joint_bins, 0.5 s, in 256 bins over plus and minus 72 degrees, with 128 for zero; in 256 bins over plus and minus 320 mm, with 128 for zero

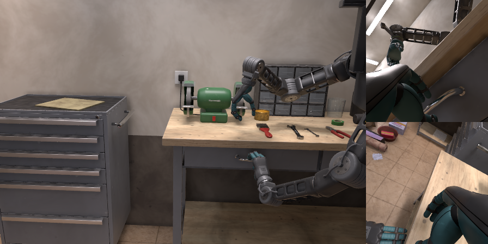R joints 56 23 -51 101 50 -107 56, 506 -60 269, -41 4 -91, 91 3 -41, 46, tips 15 16 124, 21 77 125, 4 77 125, -12 78 122. L joints 20 17 -62 58 5 62 23, 454 -57 49, 40 -89 -23, -9 21 -97, 33, tips 15 -23 124, 21 -70 125, 4 -71 125, -12 -72 122. Torso joints 376. Base. Camera 468 1322 600, 22 -94 -26, -97 -24 1

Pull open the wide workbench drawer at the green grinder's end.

128 128 128 128 128 128 128 123 128 128 128 128 128 128 128 128 128 128 128 128 130 121 128 121 127 128 127 62 128 125 128 128 130 128 128 129 128 128 129 128 128 128 128 128
